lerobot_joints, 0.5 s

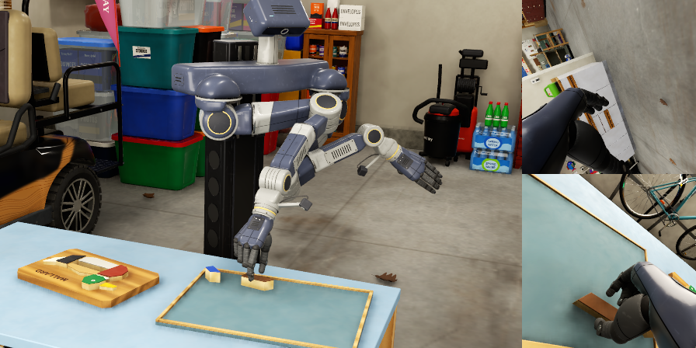R joints -58 91 123 120 -75 -24 3, 376 -296 47, 0 0 -100, 39 -92 0, 23, tips 15 21 124, 15 73 126, 7 43 74, -10 41 66, -21 39 60. L joints -70 48 100 139 -48 -60 -92, 307 410 165, -18 84 -50, -96 -3 29, 96, tips 15 12 123, 21 -106 124, 4 -106 125, -13 -107 122, -28 -104 102. Torso joints 507. Base. Camera 1587 -1288 706, -75 61 -25, 63 78 3
{"right_j1.pos": -57.8, "right_j2.pos": 91.3, "right_j3.pos": 123.1, "right_j4.pos": 119.7, "right_j5.pos": -75.2, "right_j6.pos": -23.9, "right_j7.pos": 2.7, "right_grip.pos": 24, "right_thumb_x.pos": 14.7, "right_thumb_y.pos": 20.5, "right_thumb_z.pos": 124.4, "right_index_x.pos": 14.7, "right_index_y.pos": 73.2, "right_index_z.pos": 125.7, "right_middle_x.pos": 6.6, "right_middle_y.pos": 43.1, "right_middle_z.pos": 73.7, "right_ring_x.pos": -9.8, "right_ring_y.pos": 40.5, "right_ring_z.pos": 65.9, "right_little_x.pos": -21.1, "right_little_y.pos": 38.8, "right_little_z.pos": 59.5, "left_j1.pos": -70.2, "left_j2.pos": 48.4, "left_j3.pos": 100.4, "left_j4.pos": 139.0, "left_j5.pos": -47.8, "left_j6.pos": -59.9, "left_j7.pos": -91.7, "left_grip.pos": 100, "left_thumb_x.pos": 15.1, "left_thumb_y.pos": 12.0, "left_thumb_z.pos": 123.1, "left_index_x.pos": 21.1, "left_index_y.pos": -105.7, "left_index_z.pos": 124.2, "left_middle_x.pos": 4.0, "left_middle_y.pos": -106.2, "left_middle_z.pos": 125.3, "left_ring_x.pos": -12.5, "left_ring_y.pos": -106.9, "left_ring_z.pos": 121.5, "left_little_x.pos": -28.1, "left_little_y.pos": -104.4, "left_little_z.pos": 102.2, "t1.pos": 507.4, "forward.pos": 0.0, "left.pos": 0.0, "turn_left.pos": 0.0}

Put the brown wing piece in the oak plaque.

{"right_j1.pos": -57.6, "right_j2.pos": 89.5, "right_j3.pos": 124.1, "right_j4.pos": 118.7, "right_j5.pos": -72.9, "right_j6.pos": -23.7, "right_j7.pos": 2.2, "right_grip.pos": 17, "right_thumb_x.pos": 14.9, "right_thumb_y.pos": 24.3, "right_thumb_z.pos": 124.4, "right_index_x.pos": 15.1, "right_index_y.pos": 69.0, "right_index_z.pos": 124.6, "right_middle_x.pos": 6.6, "right_middle_y.pos": 43.1, "right_middle_z.pos": 74.7, "right_ring_x.pos": -9.8, "right_ring_y.pos": 39.5, "right_ring_z.pos": 65.9, "right_little_x.pos": -21.2, "right_little_y.pos": 38.8, "right_little_z.pos": 60.4, "left_j1.pos": -70.2, "left_j2.pos": 48.4, "left_j3.pos": 100.5, "left_j4.pos": 139.0, "left_j5.pos": -47.8, "left_j6.pos": -59.9, "left_j7.pos": -91.7, "left_grip.pos": 100, "left_thumb_x.pos": 15.0, "left_thumb_y.pos": 12.0, "left_thumb_z.pos": 123.1, "left_index_x.pos": 21.1, "left_index_y.pos": -105.6, "left_index_z.pos": 124.2, "left_middle_x.pos": 4.0, "left_middle_y.pos": -106.2, "left_middle_z.pos": 125.3, "left_ring_x.pos": -12.6, "left_ring_y.pos": -106.9, "left_ring_z.pos": 121.5, "left_little_x.pos": -28.1, "left_little_y.pos": -104.4, "left_little_z.pos": 102.2, "t1.pos": 507.4, "forward.pos": -0.1, "left.pos": 0.0, "turn_left.pos": 0.0}
